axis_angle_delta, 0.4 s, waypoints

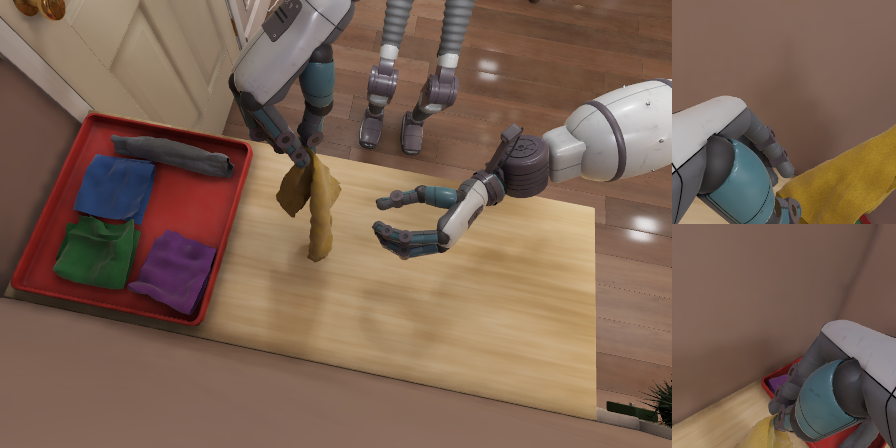R 774 -237 371, 28 17 -94, 52 -86 0, 0, tips 19 52 153, 30 61 155, 4 59 154. L 771 -102 166, 1 -97 -24, -100 0 -6, 24, tips 21 -35 153, 29 -80 155, 6 -80 154. Base. Camera 980 -177 765, -29 -1 -96, -14 99 3

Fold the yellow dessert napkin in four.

right position: 0.1 -0.1 0.1; rotation: 0.06 0.00 1.00 9.4; thumb: 0.8 3.7 -1.8; index: -0.2 -2.4 -1.2; middle: 0.3 -1.1 -0.6
left position: -1.0 -0.4 0.1; rotation: -0.47 -0.34 0.81 5.4; gripper: 2.4; thumb: 0.0 0.0 0.0; middle: 0.0 -0.1 0.0
base: 0.0 0.0 0.0
